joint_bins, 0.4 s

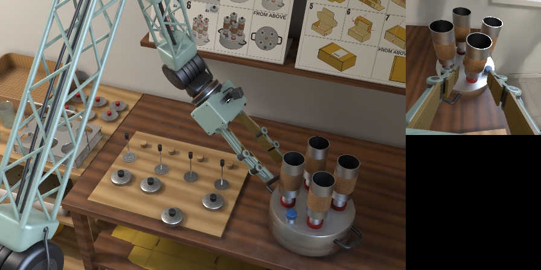R joints 9 35 123 -72 54 153, 601 -358 208, -14 -76 -64, -98 18 0, 68. Torso joints 72. Camera -392 -537 1145, 72 26 -64, 34 -94 0

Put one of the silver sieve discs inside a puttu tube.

130 112 131 146 95 70 99 128
